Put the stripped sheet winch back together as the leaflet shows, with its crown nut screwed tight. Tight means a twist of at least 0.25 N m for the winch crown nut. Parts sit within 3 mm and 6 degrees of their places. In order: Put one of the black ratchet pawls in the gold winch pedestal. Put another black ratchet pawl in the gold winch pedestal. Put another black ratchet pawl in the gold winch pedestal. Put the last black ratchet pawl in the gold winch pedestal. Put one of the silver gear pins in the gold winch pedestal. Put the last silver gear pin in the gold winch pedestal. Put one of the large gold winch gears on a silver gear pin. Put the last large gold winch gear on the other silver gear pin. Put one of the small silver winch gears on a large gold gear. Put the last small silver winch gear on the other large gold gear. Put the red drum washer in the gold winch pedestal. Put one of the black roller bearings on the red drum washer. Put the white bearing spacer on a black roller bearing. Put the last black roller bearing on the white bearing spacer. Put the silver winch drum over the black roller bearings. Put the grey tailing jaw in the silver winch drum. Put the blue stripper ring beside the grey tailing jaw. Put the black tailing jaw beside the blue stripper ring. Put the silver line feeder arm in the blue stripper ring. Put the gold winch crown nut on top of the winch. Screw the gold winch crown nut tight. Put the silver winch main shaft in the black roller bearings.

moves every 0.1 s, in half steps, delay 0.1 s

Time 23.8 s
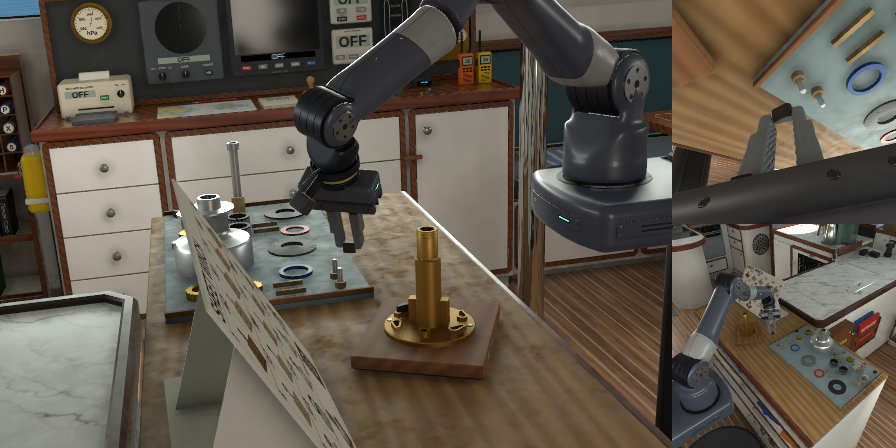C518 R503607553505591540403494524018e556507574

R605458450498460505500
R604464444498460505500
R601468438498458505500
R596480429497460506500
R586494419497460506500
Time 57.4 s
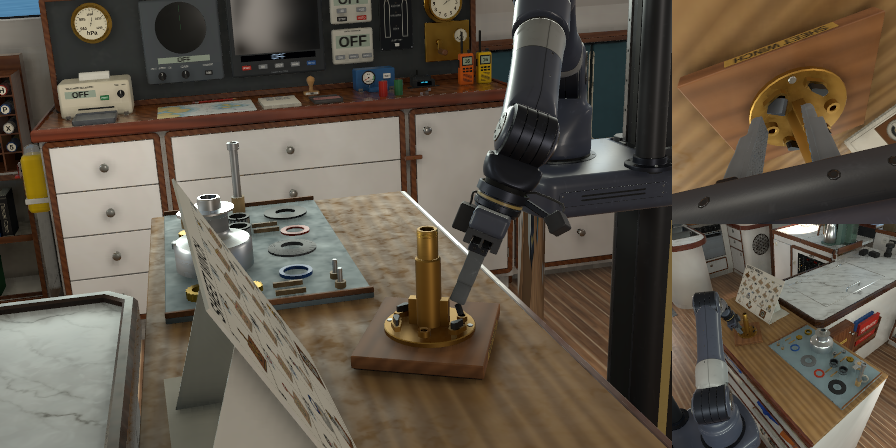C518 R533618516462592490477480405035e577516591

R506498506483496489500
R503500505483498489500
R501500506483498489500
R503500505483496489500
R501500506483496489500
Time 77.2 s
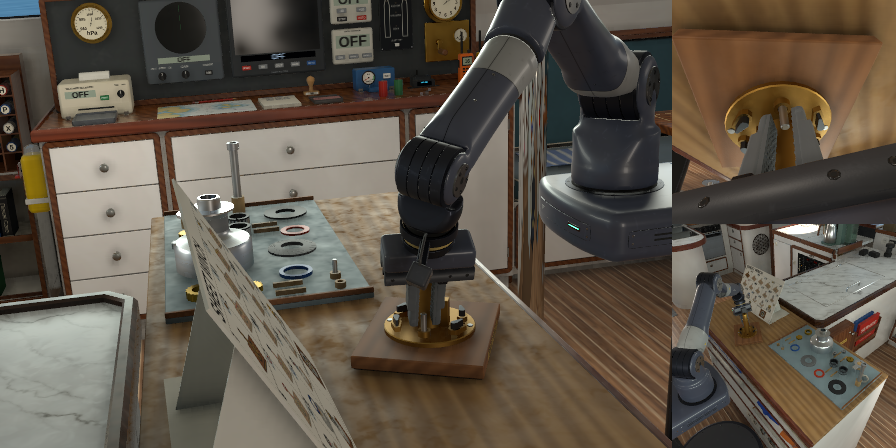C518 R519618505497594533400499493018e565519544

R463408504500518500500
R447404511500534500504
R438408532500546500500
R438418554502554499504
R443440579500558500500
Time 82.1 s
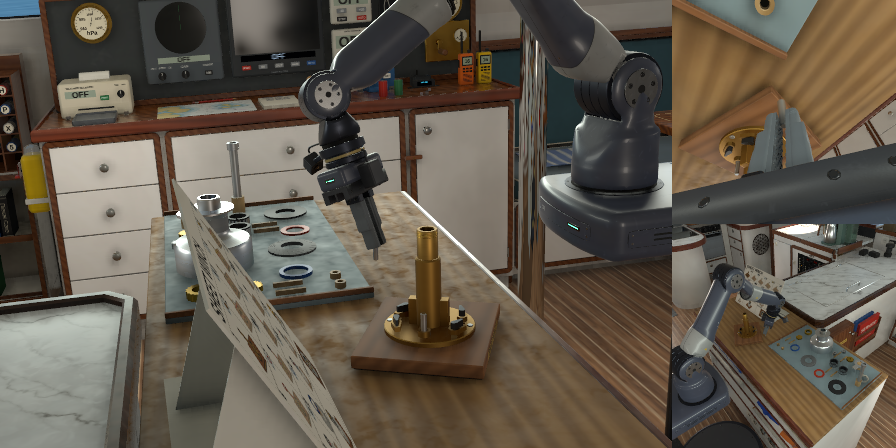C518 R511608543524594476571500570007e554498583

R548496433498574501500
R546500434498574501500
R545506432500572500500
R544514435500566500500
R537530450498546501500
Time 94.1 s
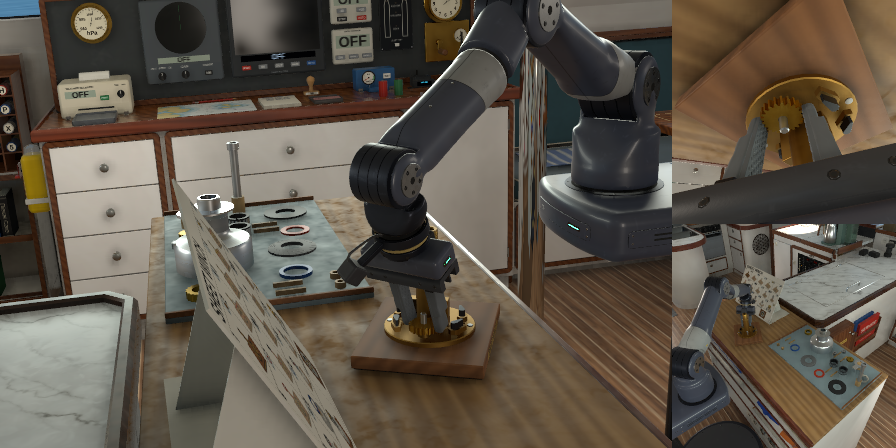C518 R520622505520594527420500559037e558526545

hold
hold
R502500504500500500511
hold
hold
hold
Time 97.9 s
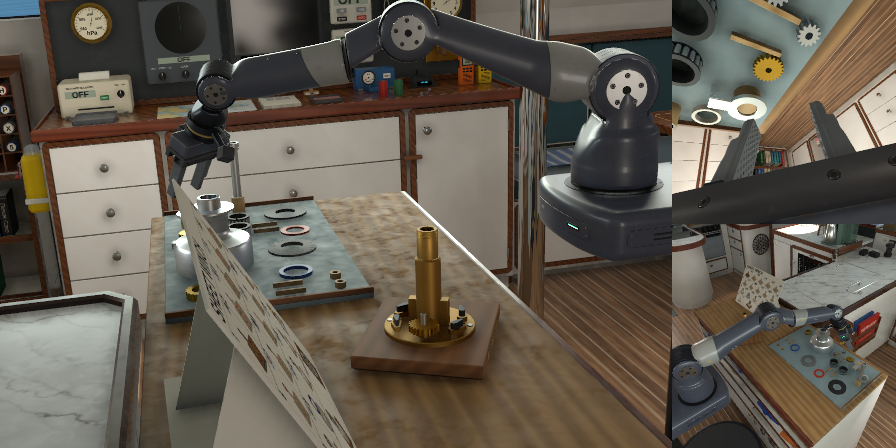C518 R419610637459586529444500417051e525542615

R498542505
R501514502
hold
hold
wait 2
R504498498
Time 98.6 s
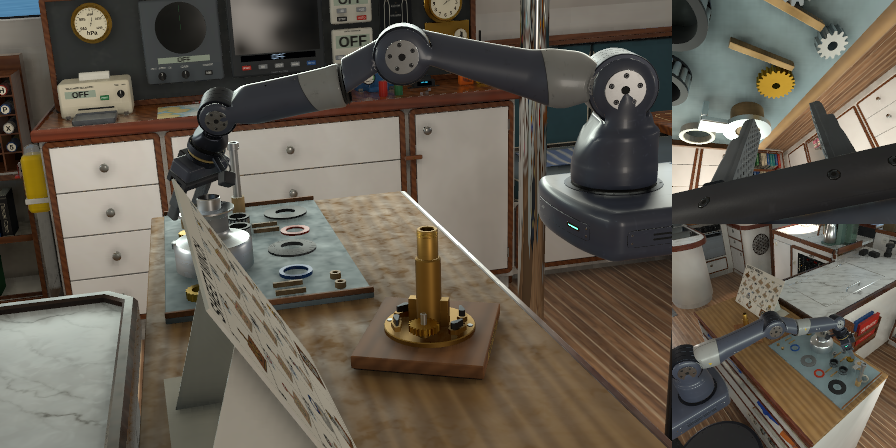C518 R418618639458586528444500417051e524546615

R503500496
hold
hold
hold
R505522502
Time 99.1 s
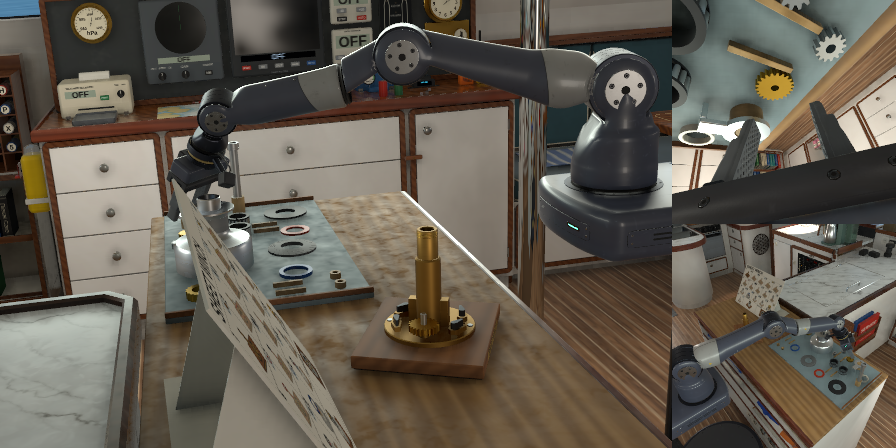C518 R418619638458586528444500417051e524546615

R508546502
R507546501
R503530501
R503516501
hold
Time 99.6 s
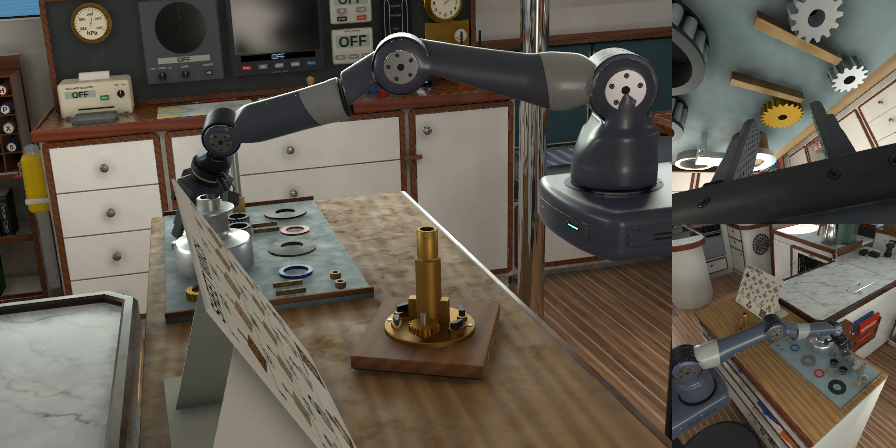C518 R419628639458586528444500417051e524550615

hold
R502498499498500501493
R502498499
R502496499500500500493
hold
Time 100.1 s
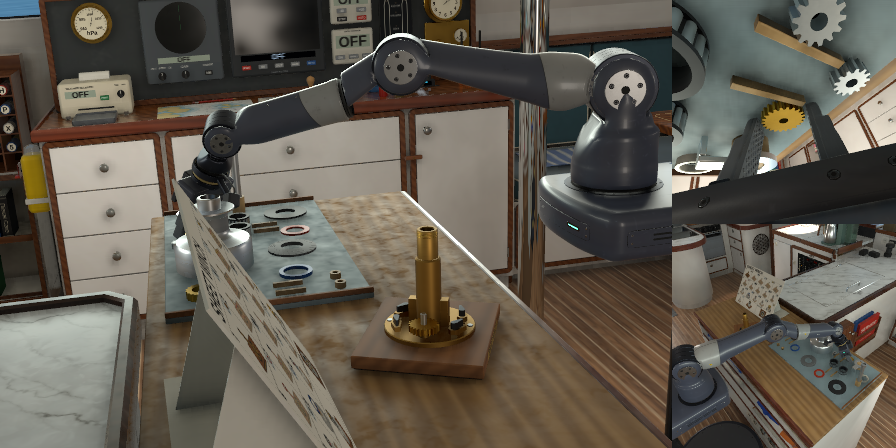C518 R419628638458586528444500417039e524550615

R502498499500500500493
hold
hold
hold
R503500501500500500493
R503500501500500500504
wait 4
R511466494500502500500
R524432485500508500500
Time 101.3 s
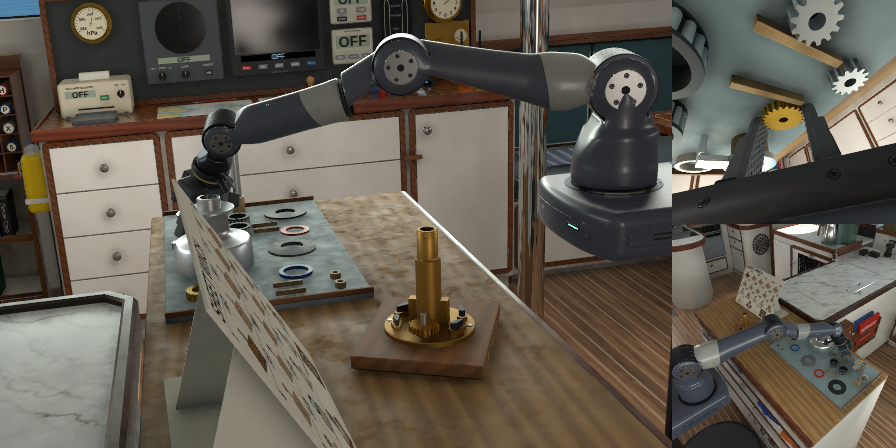C518 R420623637458586529443500418037e524547615

R548418462500526500500
R573432446500546500500
R578444442500562500500
R575458445499570498500
R573468446501574497500
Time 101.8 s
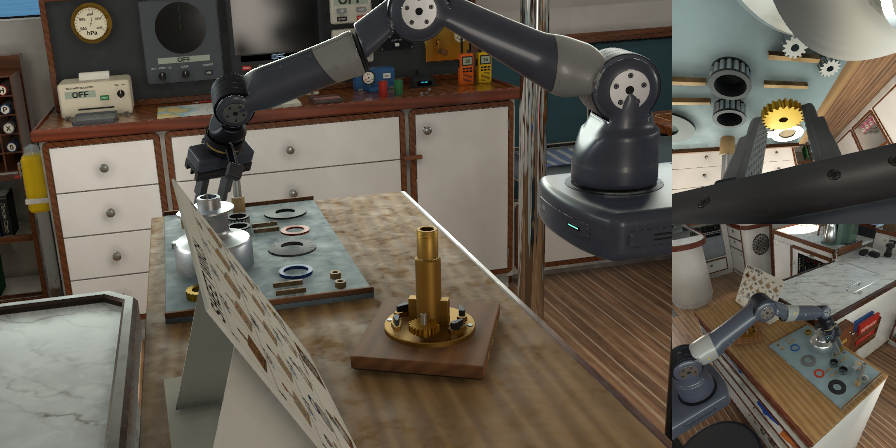C518 R437609625474587543413499450037e530526604

R574472448502574499500
R575474445500574500500
R574474444499574498500
R573476442499576498500
R574480439499574498500
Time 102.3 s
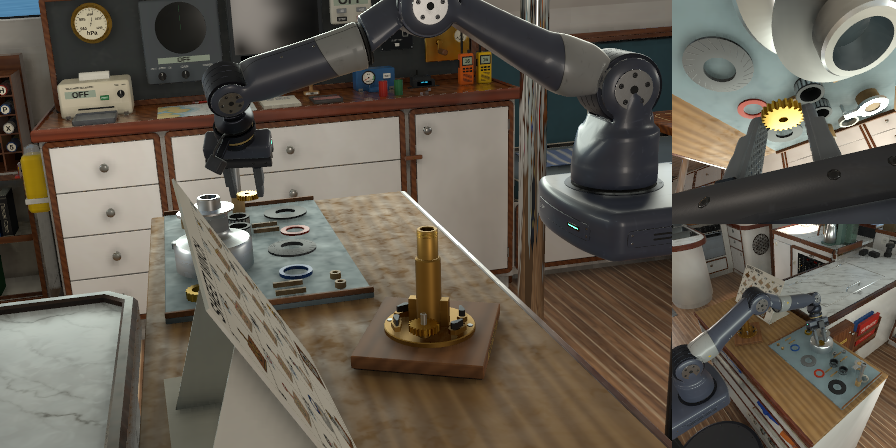C518 R459602608512587548403499525037e532525594

R575482436499574498500
R573482437500574500500
R572484436500574500500
R573486433499574498500
R570488432499574498500
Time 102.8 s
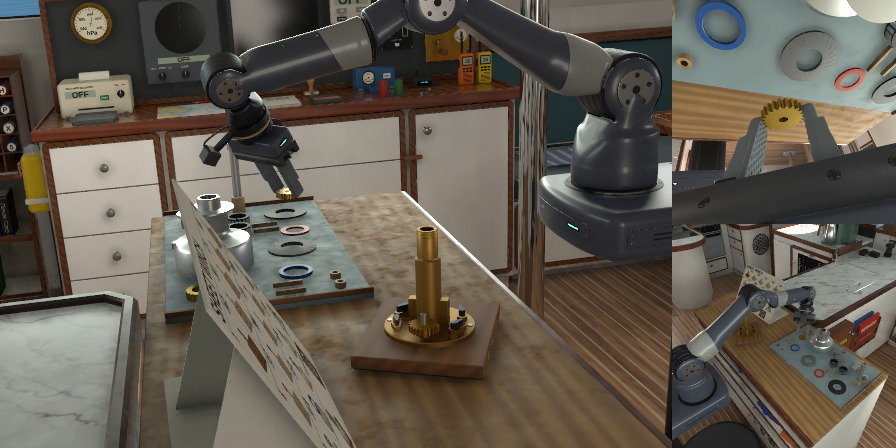C518 R478598590539587529441499581037e534522590

R569488430499576498500
R569490430497576499500
R566490430497574499500
R564492429497574499500
R563494427497574499500
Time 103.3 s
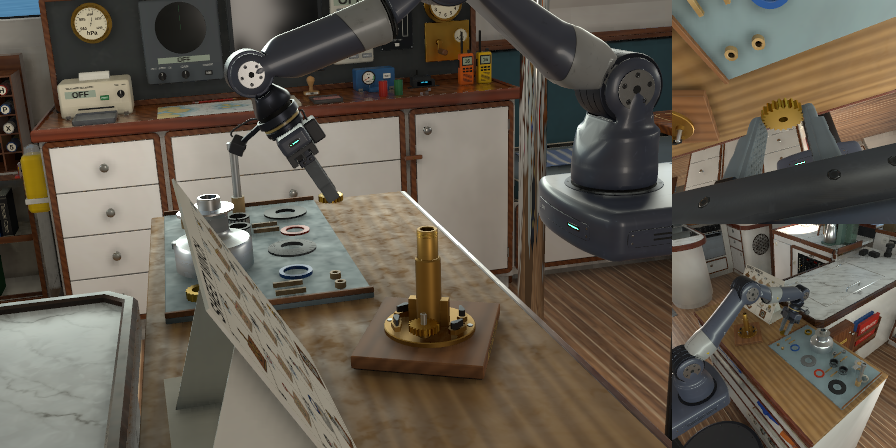C518 R494596573549587500501500600037e541510591

R562496425500574500500
R558498427500574500500
R555500429498574501500
R554502427498574501500
R551506427497574499500
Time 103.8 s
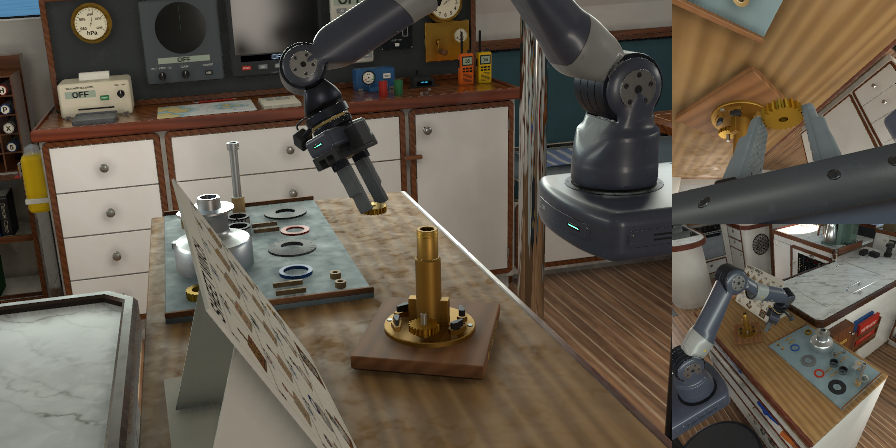C518 R510596552537587468565500576037e555495591

R549510428498574501500
R549516423498576501500
R548522421498574501500
R541538421500562500500
R534554420500548500500
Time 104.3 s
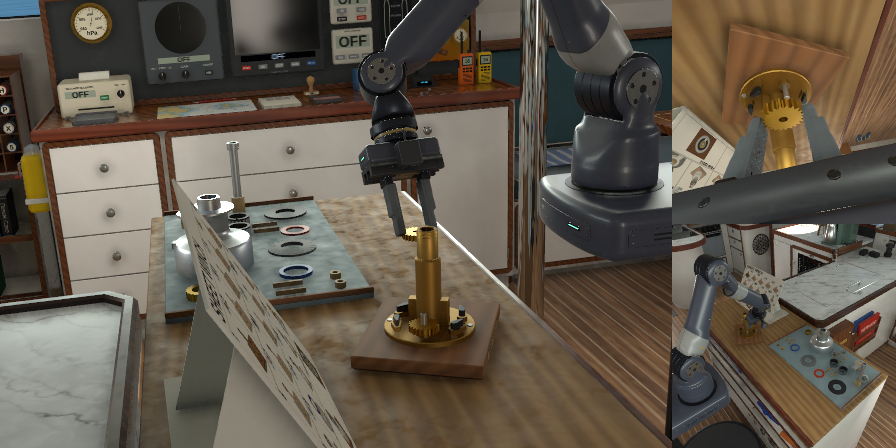C518 R523602531509587451598501520037e567488585

R518562440498528501500
R504556466498512501500
R500532487
R501510497
hold
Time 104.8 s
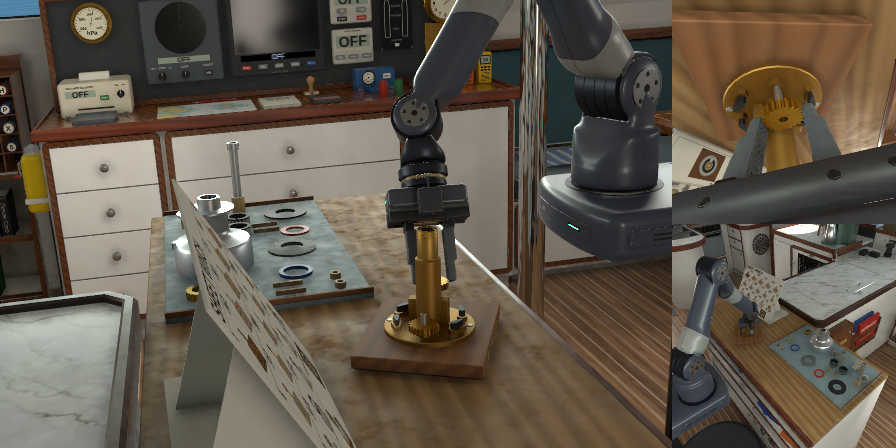C518 R525614522503587450600501507037e564493577

hold
hold
hold
R499498503
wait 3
R501500502
R501504502
R501508502
R501514502
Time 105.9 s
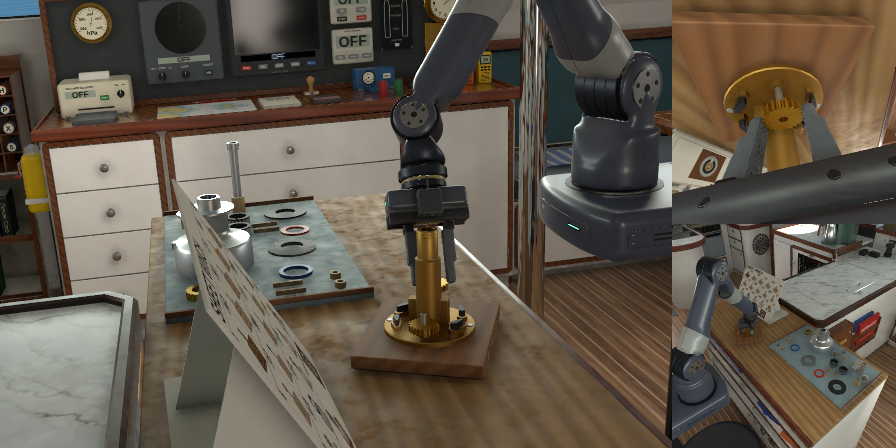C518 R525615522503587450600501507037e563493576

R501524502
R501530502
R501522502
R501512502
hold
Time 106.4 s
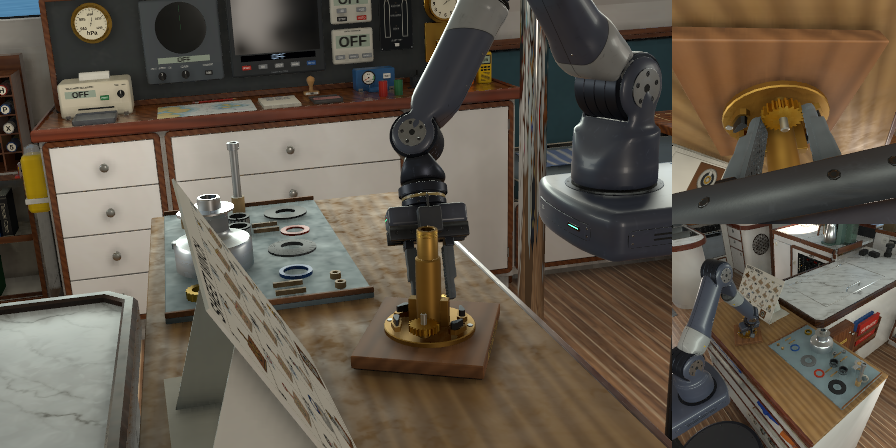C518 R525621522503587450600501507037e560497574

hold
R501502502500500500510
R501502502500500500506
hold
hold
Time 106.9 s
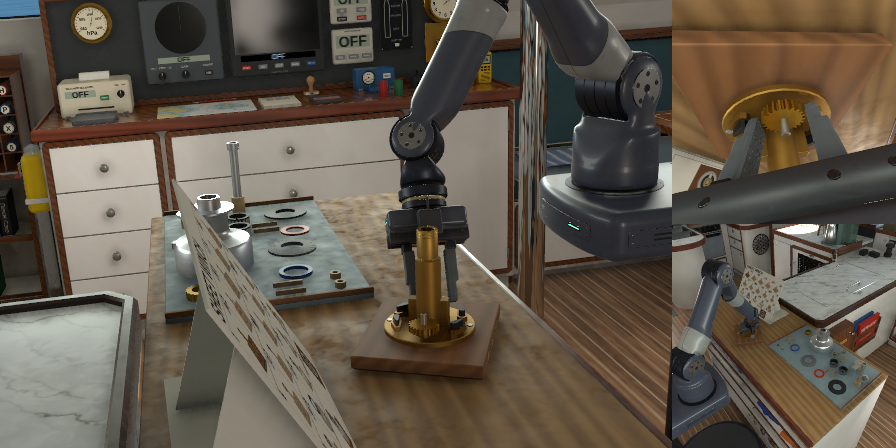C518 R525622522503587450600501507043e559497574

hold
hold
R500468516
R492440536500502500500
R473436563500510500500
R455450584500518500500
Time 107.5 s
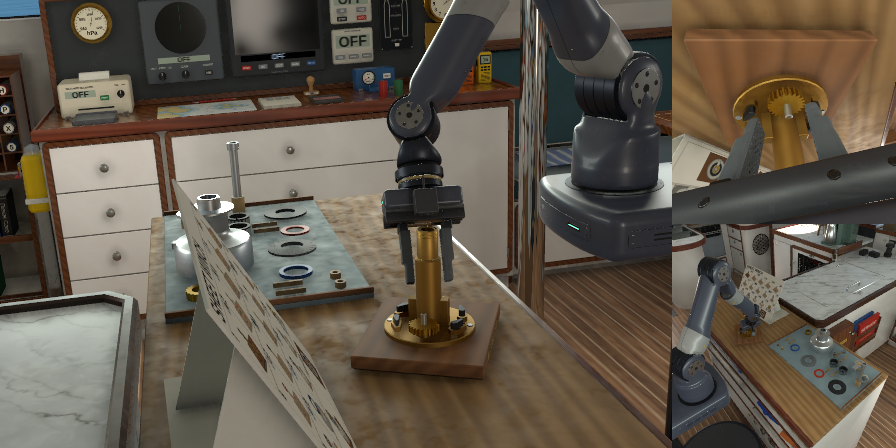C518 R520611532500587450600501502043e564491581

R439458597500526500500
R431466599500532500500
R427474597500536500500
R423478597500538500497
R422482595500538500500
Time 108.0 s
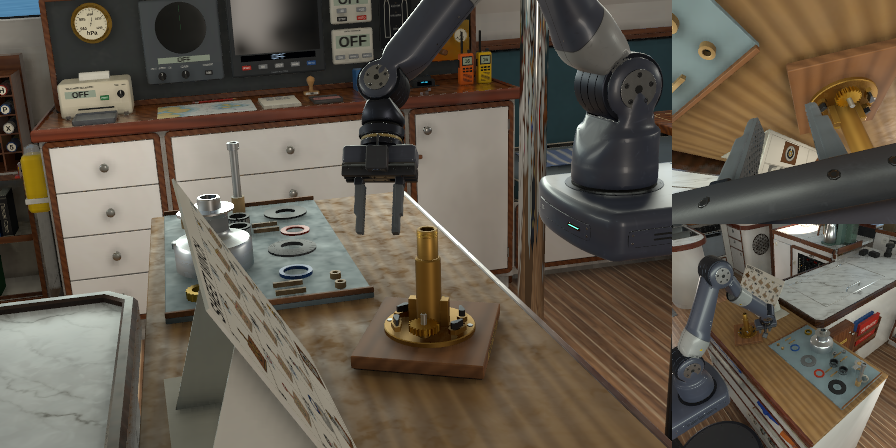C518 R501603559484586452595500470040e564487596

R421486593500538500500
R420490591501538502500
R419490590503538501500
R417492591502538499500
R414494593500538500500
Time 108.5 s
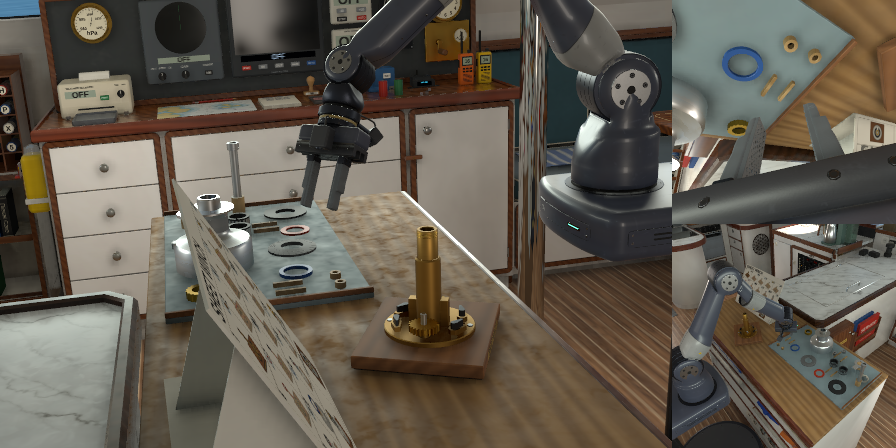C518 R478600584469587461578500438040e558490607

R414496588501536502497
R412500589501538502500
R412502585501538502500
R409504584501538502500
R408508582501538502500
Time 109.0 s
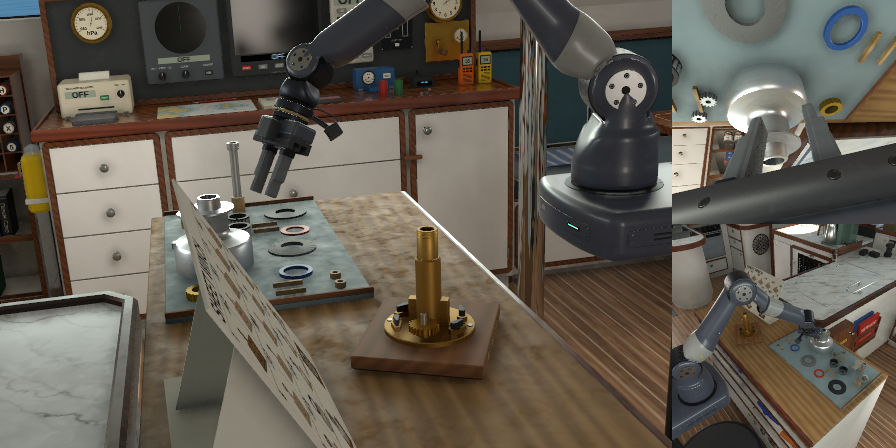C518 R453601608457586474552500414037e548500615

R405514577501538502500
R403520569501536502500
R401526561501534502500
R402538542501530502500
R406548519501522502500
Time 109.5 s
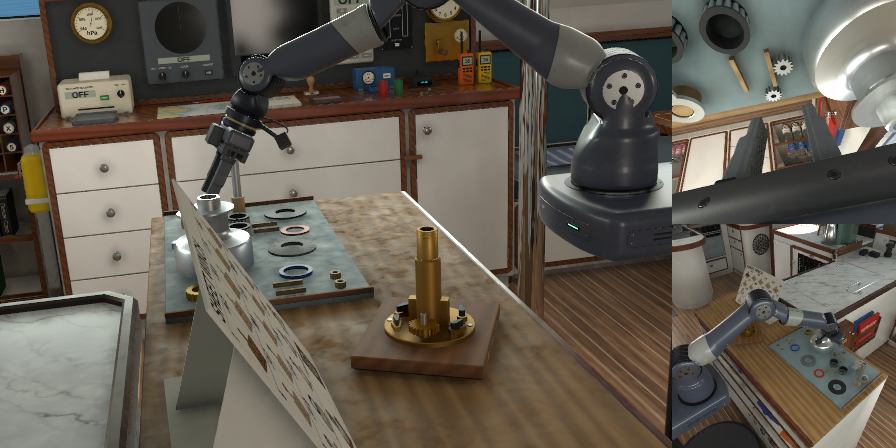C518 R428608624451586488524500403037e533522620

R431552494501512502500
R458550482
R481530483
hold
hold
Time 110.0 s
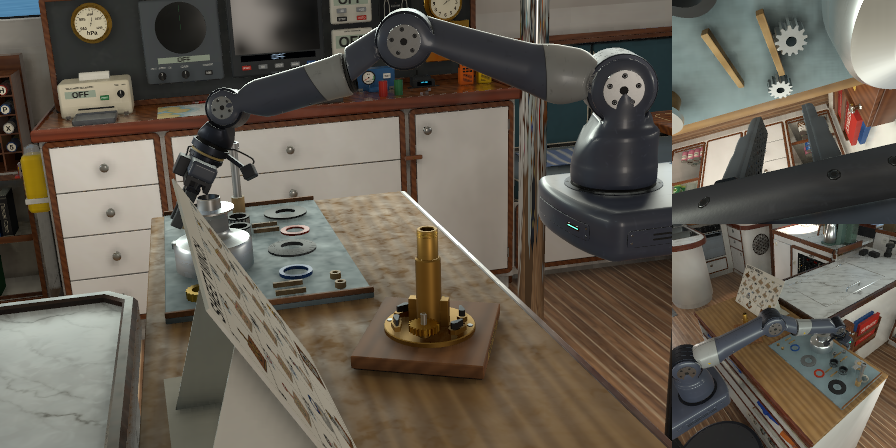C518 R417618622450586491519501402037e526540618

R502498499500500500500
hold
hold
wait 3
R504498498
hold
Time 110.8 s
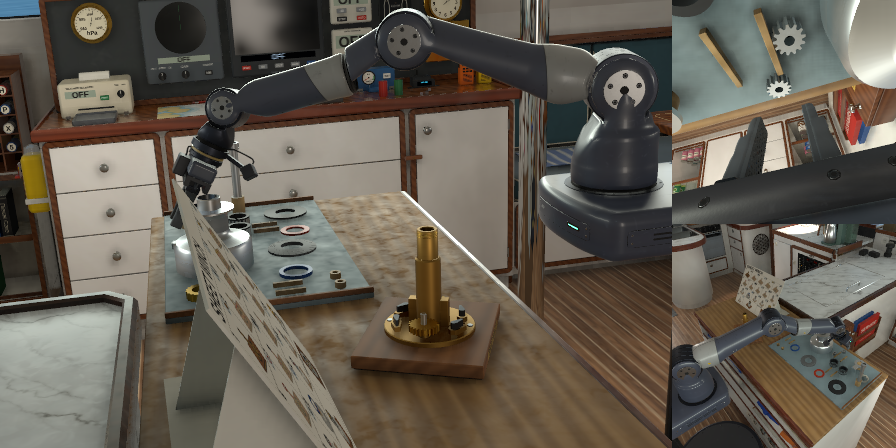C518 R417618622450586491519501402037e526540618

hold
hold
R503524501
R503548501
R500548500
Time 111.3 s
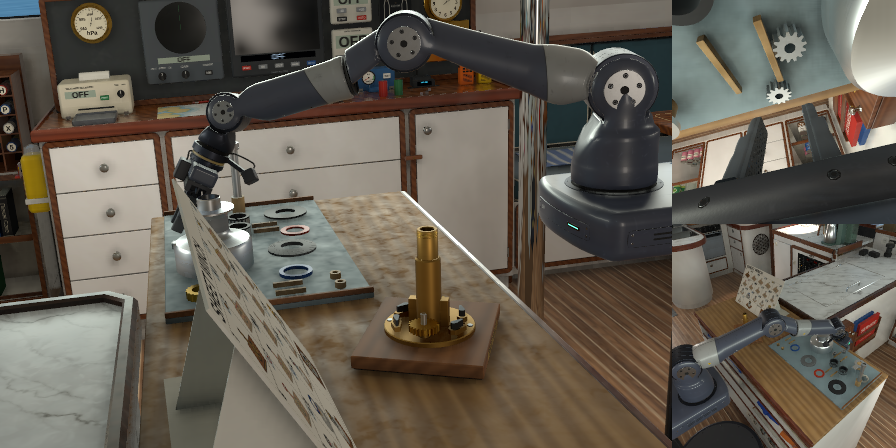C518 R417623622451586491519501402037e525543618

R500532500
R502514499
R503504501
hold
R503498501500500500493
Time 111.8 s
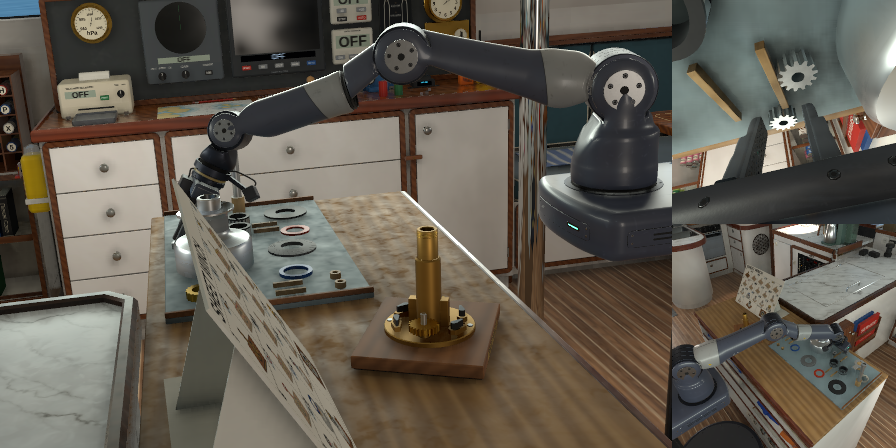C518 R417628622450586491519501402037e525546618

hold
R502498499500500500493
hold
R502498499500500500493
hold
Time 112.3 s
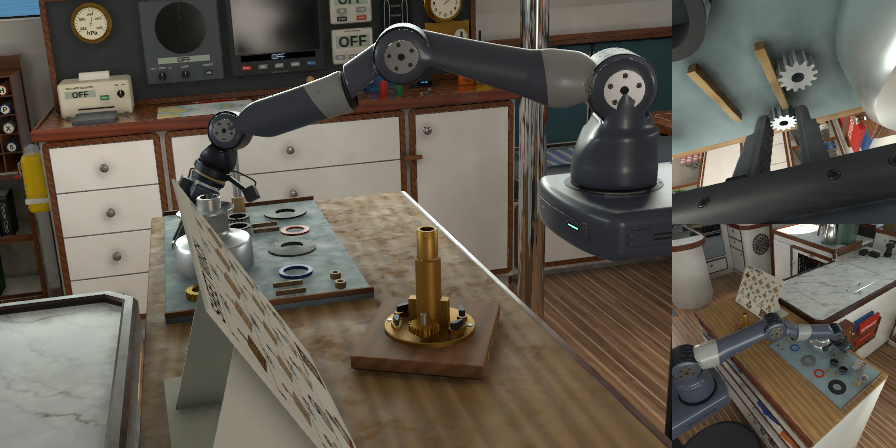C518 R417628622451586491519501402023e525546618

hold
hold
R517468514498500501493
R534438525500496500504
R559416520500482500500
R579414507500470500504
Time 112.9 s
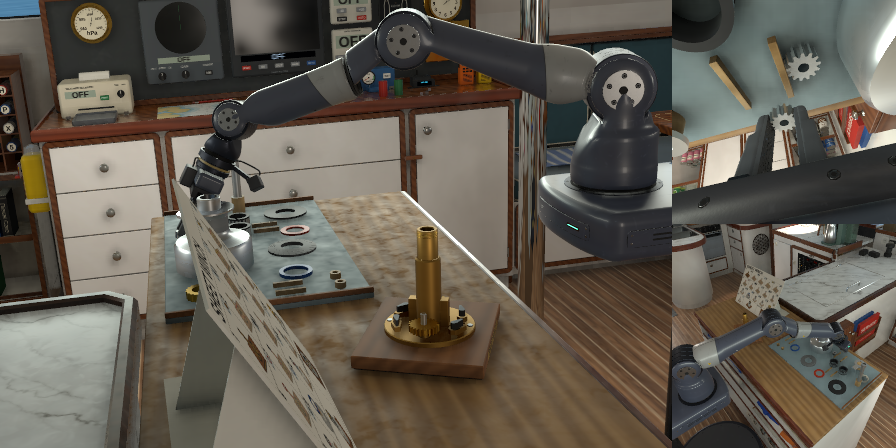C518 R424617625451586488525501403022e529531621

R592416484500454500500
R597426461501438497500
R593436445499430498500
R588442436499426498500
R587448430499424498500
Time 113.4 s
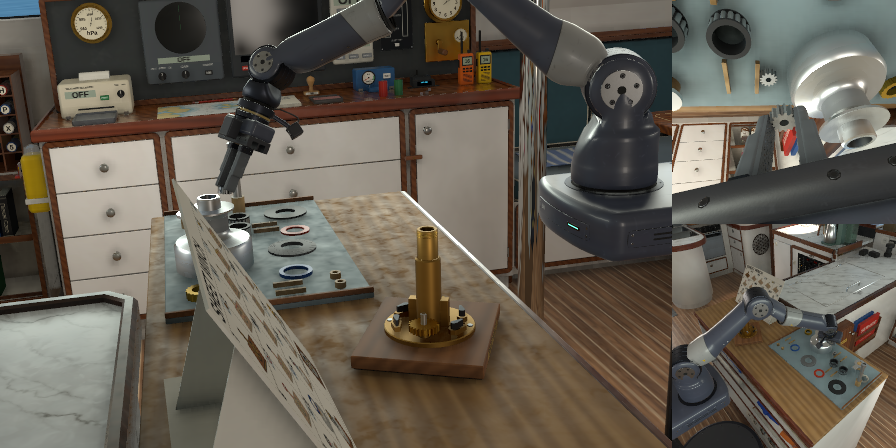C518 R449597615464586464573502431022e543507621

R585452426499426498500
R583456423499426498500
R586458419499422498500
R586462419499422498500
R581466419500424500500
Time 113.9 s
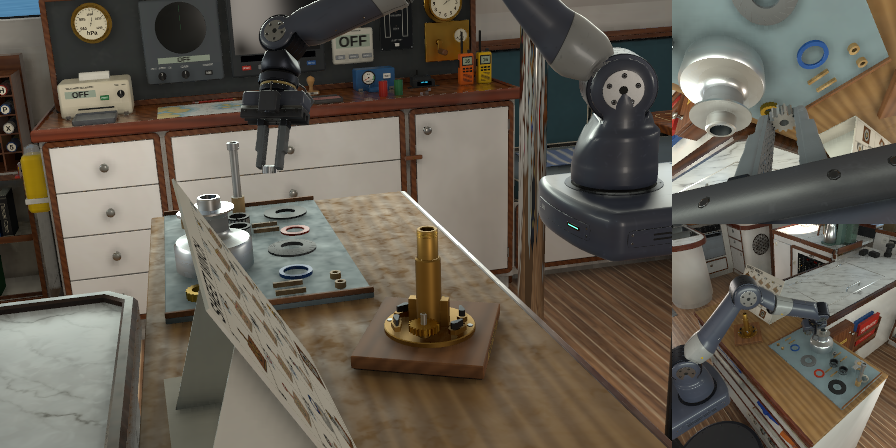C518 R469587596493587451599501488022e550498615

R580468417500424500500
R579470418499426498500
R579470416499424498500
R578474417499424498500
R574476419499426498500
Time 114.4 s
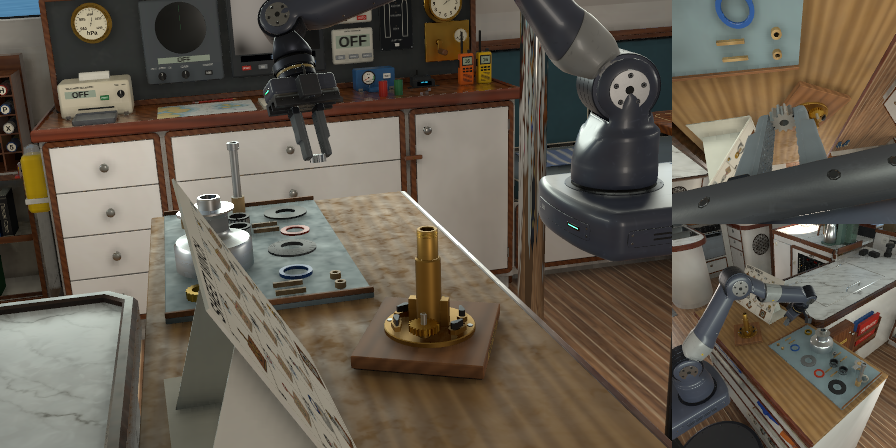C518 R492578571529587460579502561022e553495602

R573478417500424500500
R570482416502424499500
R567484418502426499500
R564488417500426500500
R562488418499428498500
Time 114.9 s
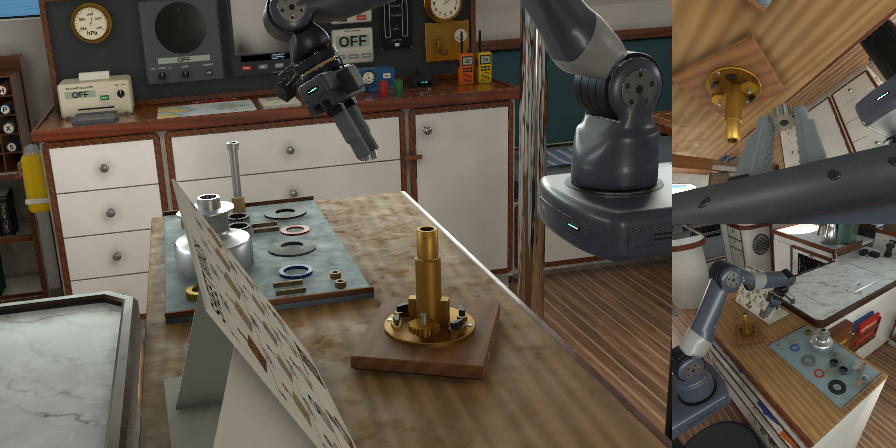C518 R511574548548587490519501598022e557495584

R560492417499428498500
R557496417500428500500
R555502413500426500500
R551508413499428498500
R544516414500428500500
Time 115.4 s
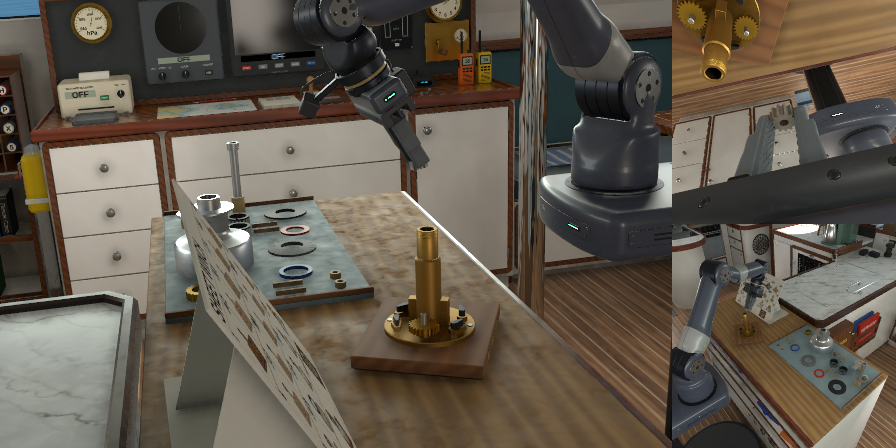C518 R526574524544587524451501587022e563501564

R540524414498428501500
R531540415498428501500
R517556422500428500500
R493580442500432500500
R474602464498438501500
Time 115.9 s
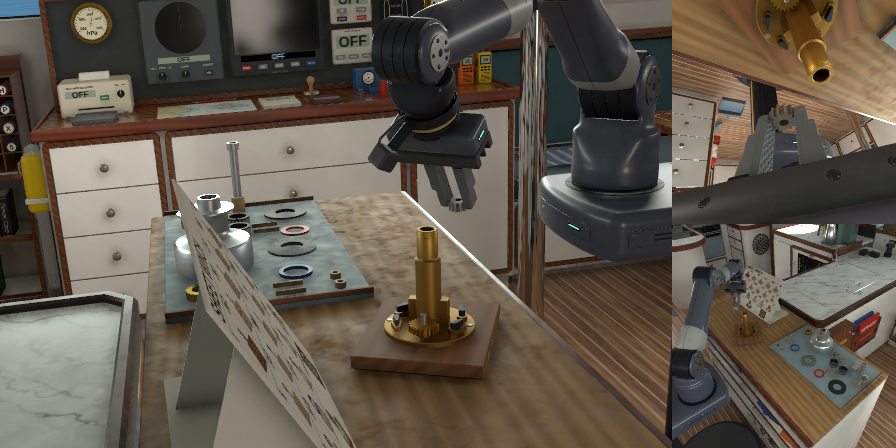C518 R532588502519587546407501536022e568517543

R457606496498454501500
R449598519498470501500
R455582527498484501500
R470560521498494501500
R484532513
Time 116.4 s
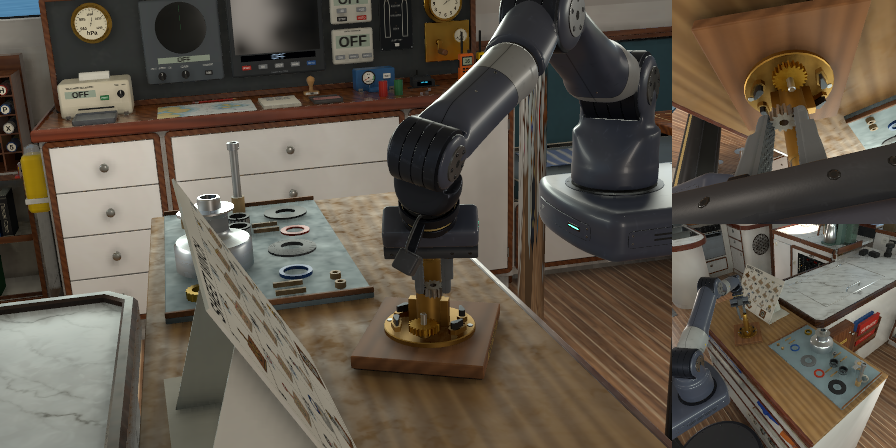C518 R521611503506587549401501511022e563529539

hold
hold
R502498504500500500500
R501498502498500501500
R501498502488500502500
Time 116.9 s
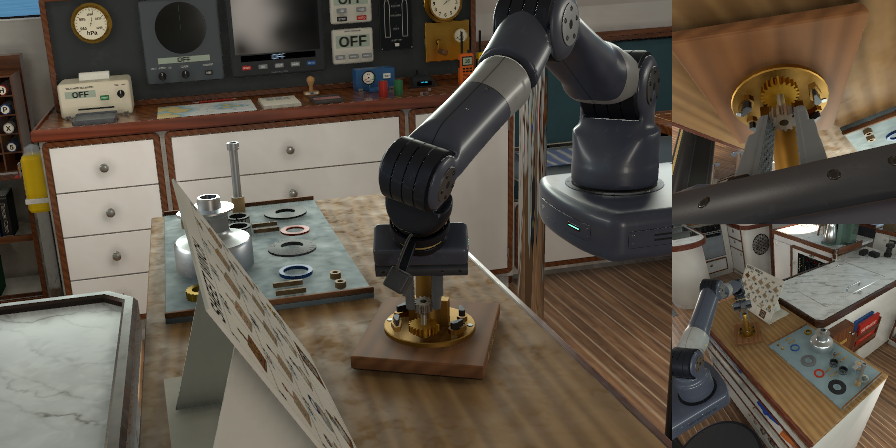C518 R520614504505587548401500511022e563530539

R502498504476500502500
R503496505480500502500
hold
hold
hold
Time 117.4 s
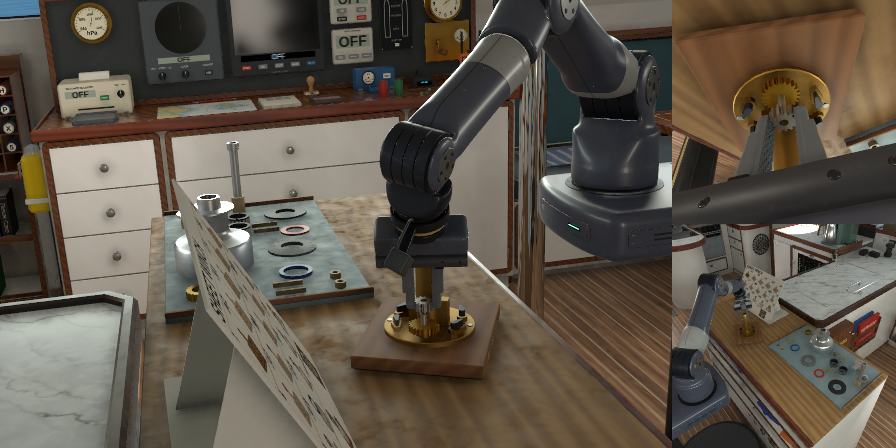C518 R520614504504592538401500511022e564522543

R501498502
hold
R501500502
R501502502
R501506502
R501510502
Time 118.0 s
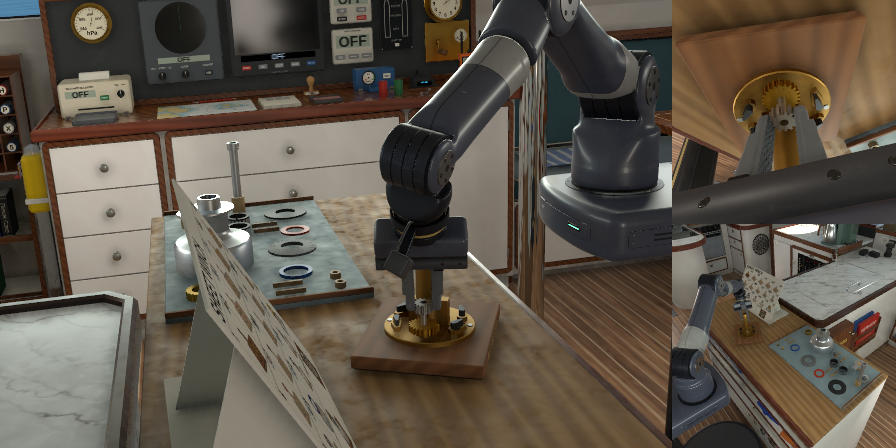C518 R520615504504592538401500511022e563523542

R501512502
R502512504
R502512504
R501512502
R501508502
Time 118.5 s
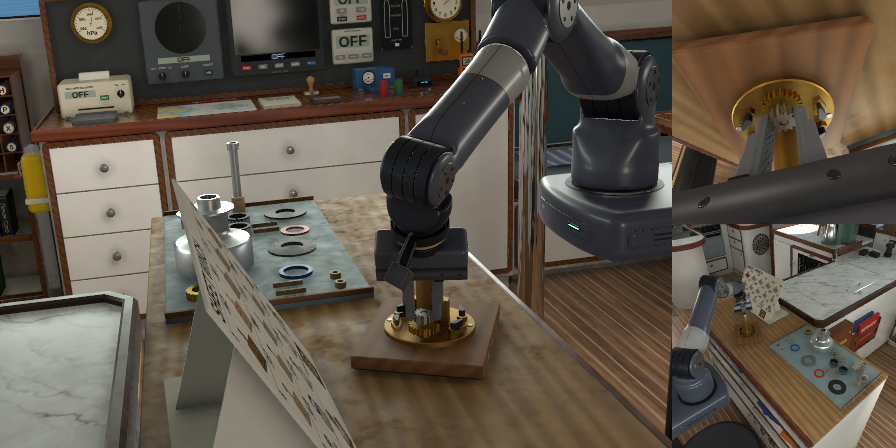C518 R520619504504592538401500511022e563525542

hold
hold
R502502504500500500512
hold
hold
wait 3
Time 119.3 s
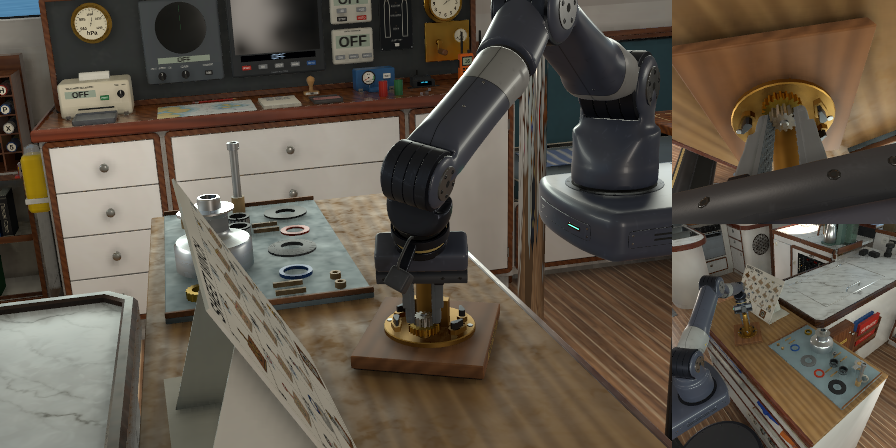C518 R520619504504592538401500511027e563525542

hold
hold
R501496502
hold
hold
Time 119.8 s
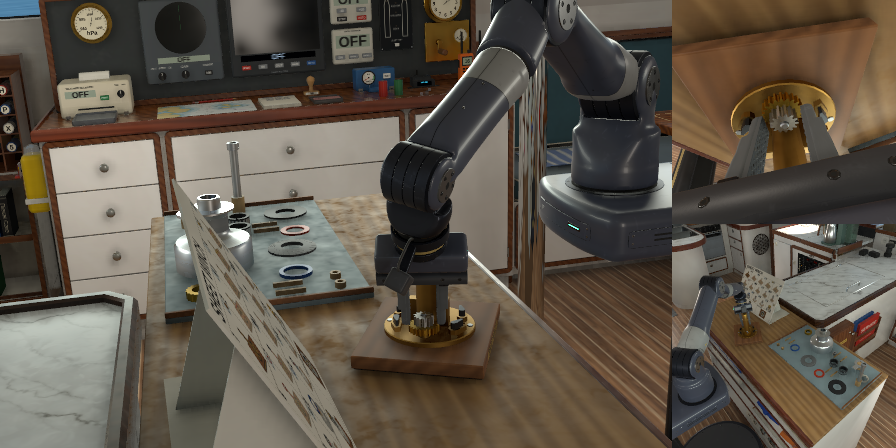C518 R520620504504592538401500511034e563525542

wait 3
R502498504
hold
hold
R498468496
R489438492
R468426504
R443430522
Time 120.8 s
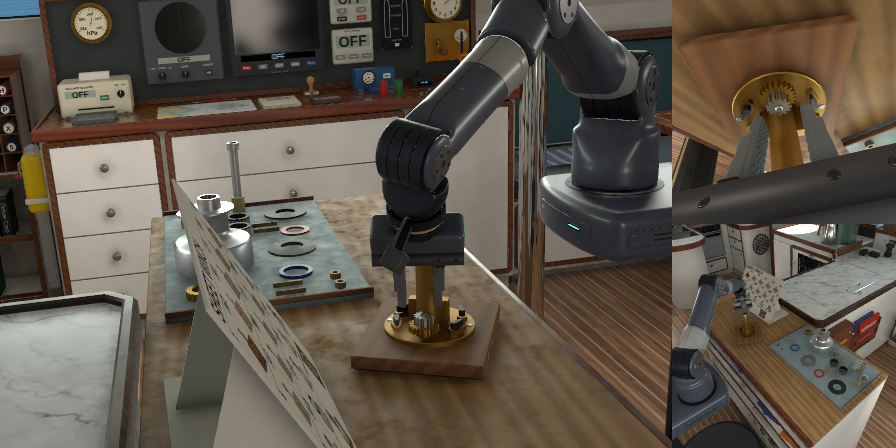C518 R516609504504592538401500511034e562522543

R427450546
R423476567
R426498577
R429514579
R443534570
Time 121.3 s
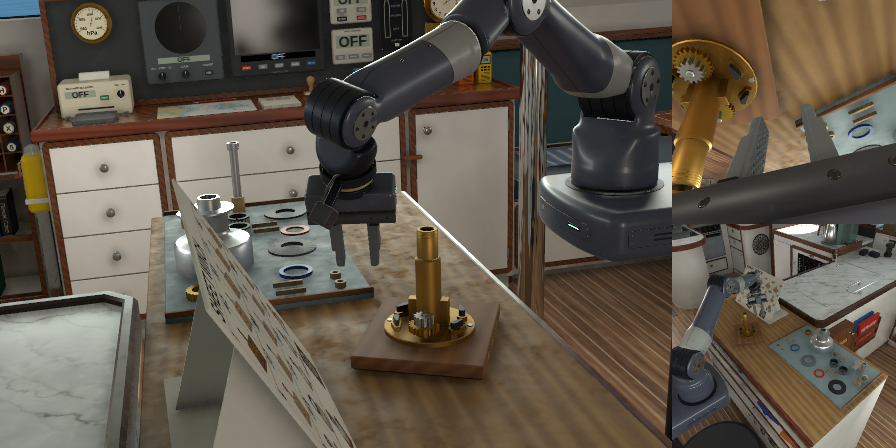C518 R496604521505592538401501511034e553522553

R454546557
R476532531
R493510513
hold
hold
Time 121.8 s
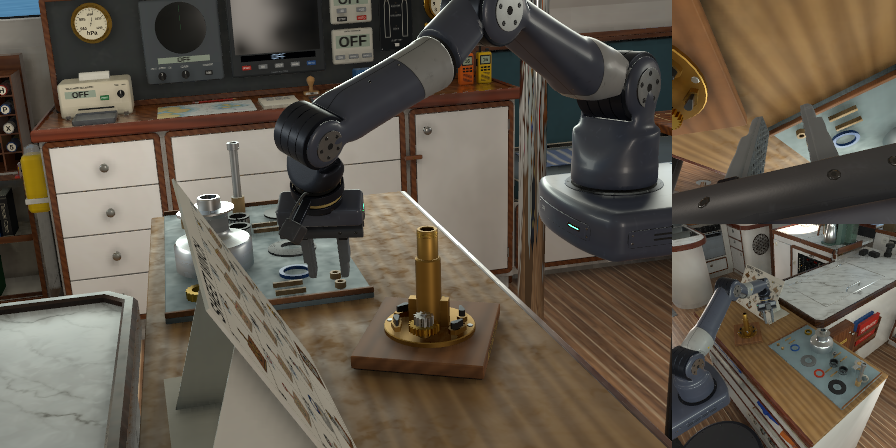C518 R489611528504592538401500511034e548525556

B500499500
B500493500
B500482500
B500469500
B501457500
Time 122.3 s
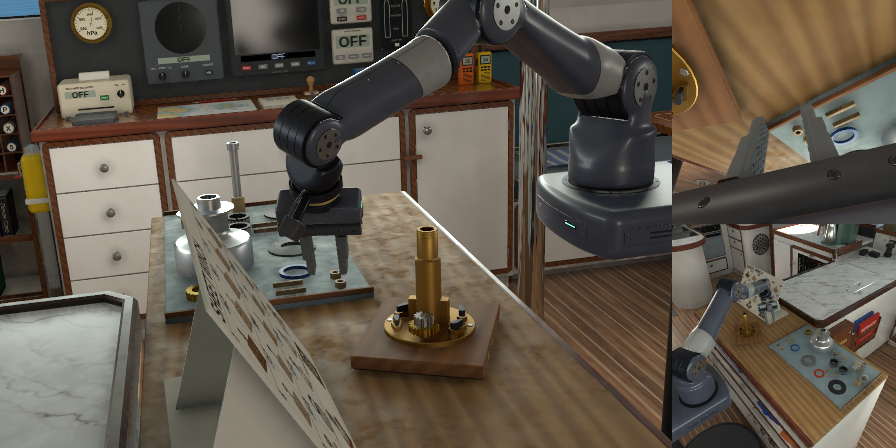C518 R488611536504592538401500511034e547525563

B501448500
B501443500
B500440500
B500439500
B501443500
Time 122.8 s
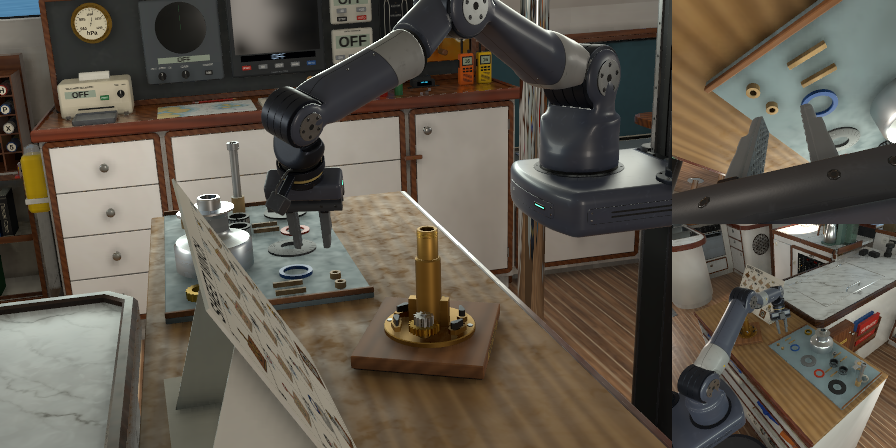C518 R482611567504592538401500511034e541525594

B501448500
B501456500
B500468500
B500480500
hold
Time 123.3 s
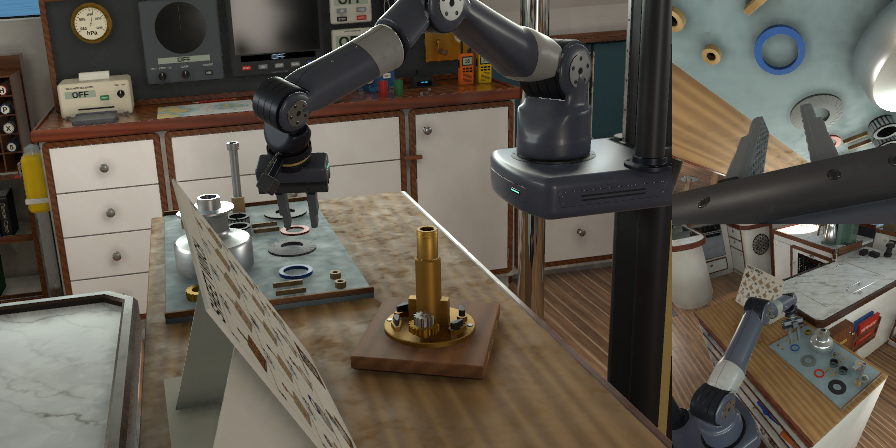C518 R477611588504592538401500511034e537525615

hold
hold
hold
hold
hold
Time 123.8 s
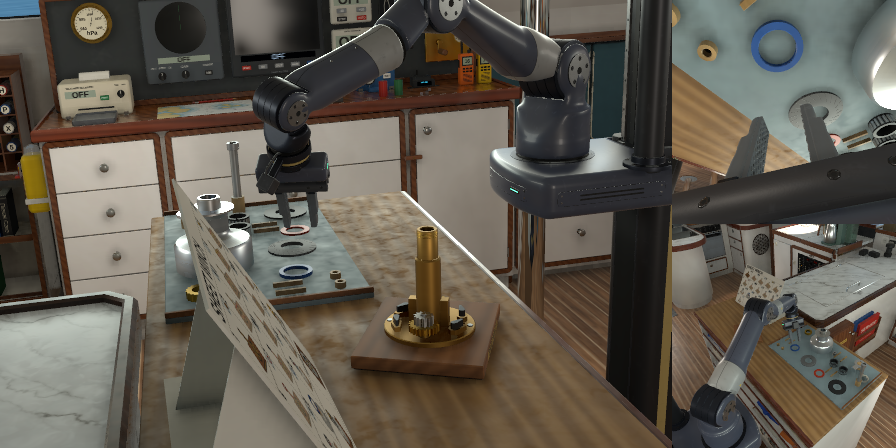C518 R477611588504592538401500511034e537525615

R499496507500504500500
R491488530500518500500
R480480552498538501500
R478480555498558501500
R479484550498572501500
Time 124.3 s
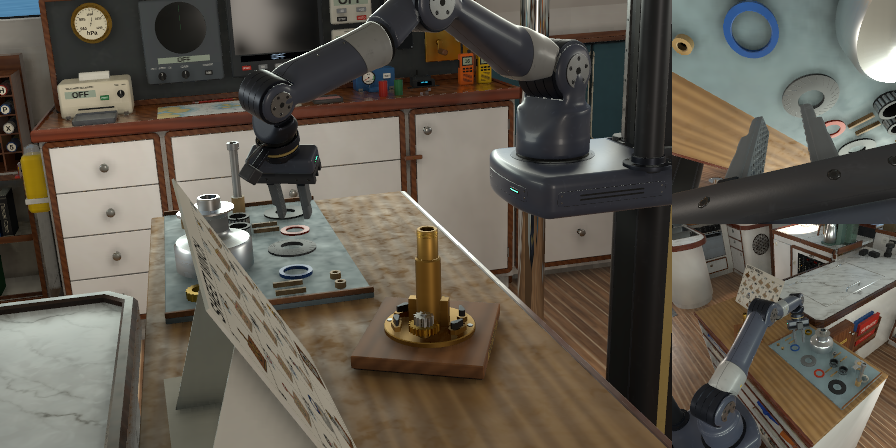C518 R474608596514593535407500537034e532526620

R481486545498578501500
R482486542498578501500
R477488542498580501500
R474490539500580500500
R473492538500580500500
